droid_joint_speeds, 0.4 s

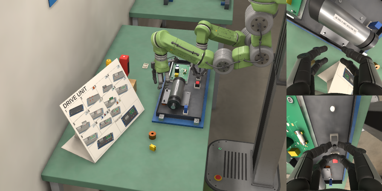R joints -29 -29 38 107 140 138 -18, 321 -9 55, 1 23 -97, -100 2 -1, 9, tips 18 -11 145, 18 14 145, -18 4 145, -18 -5 145. L joints 0 -13 69 57 118 150 57, 497 199 119, 0 0 -100, -49 87 0, 35, tips 18 26 147, 18 -25 147, -18 -25 147, -18 25 146. Torso joints 774. Base. Camera 247 1752 1246, 17 -78 -61, -98 -20 -2

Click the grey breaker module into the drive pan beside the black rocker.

[0.00, 0.00, 0.02, -0.01, -0.02, 0.03, -0.02, 1.00, 0.000, 0.000, 0.005, 0.000, -0.003, -0.003, 0.000, 0.000, 0.000, 0.000, 0.000, 0.000, 0.00, 0.00, 0.00, 0.00, 0.00, 0.00, 0.00, 0.72, 0.000, 0.000, 0.000, 0.000, 0.000, 0.000, 0.000, 0.000, 0.000, 0.000, 0.000, 0.000, 0.000, 0.000, 0.000, 0.000]
